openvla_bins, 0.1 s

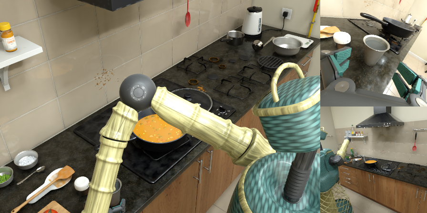R -200 372 1243, 9 -18 98, 100 5 -9, 112. Base. Camera 1098, -1 -81 -58

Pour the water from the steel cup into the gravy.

128 125 136 128 128 128 255 128 128 128
